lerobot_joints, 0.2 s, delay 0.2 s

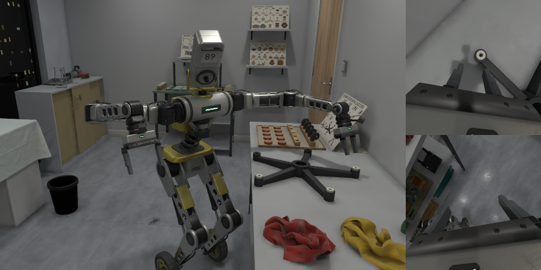R joints 81 112 -65 121 -83 81 11, 317 -470 183, 37 0 -93, 0 -100 0, 110. L joints 94 60 -94 64 -86 64 -10, 593 455 108, 43 -6 -90, -23 -97 -4, 44. Torso joints 314. Base. Camera 1245 -947 634, -75 59 -31, 62 79 0
{"right_j1.pos": 80.8, "right_j2.pos": 111.5, "right_j3.pos": -64.8, "right_j4.pos": 120.8, "right_j5.pos": -82.6, "right_j6.pos": 80.8, "right_j7.pos": 11.3, "right_grip.pos": 100, "left_j1.pos": 93.5, "left_j2.pos": 60.0, "left_j3.pos": -94.1, "left_j4.pos": 64.5, "left_j5.pos": -86.2, "left_j6.pos": 64.3, "left_j7.pos": -9.5, "left_grip.pos": 40, "t1.pos": 314.0, "forward.pos": 0.0, "left.pos": 0.0, "turn_left.pos": 0.0}

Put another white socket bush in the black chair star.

{"right_j1.pos": 80.8, "right_j2.pos": 111.5, "right_j3.pos": -64.8, "right_j4.pos": 120.9, "right_j5.pos": -82.6, "right_j6.pos": 80.8, "right_j7.pos": 11.4, "right_grip.pos": 100, "left_j1.pos": 99.1, "left_j2.pos": 79.9, "left_j3.pos": -95.7, "left_j4.pos": 91.2, "left_j5.pos": -104.6, "left_j6.pos": 69.8, "left_j7.pos": 23.9, "left_grip.pos": 40, "t1.pos": 313.9, "forward.pos": -0.1, "left.pos": 0.0, "turn_left.pos": 0.0}
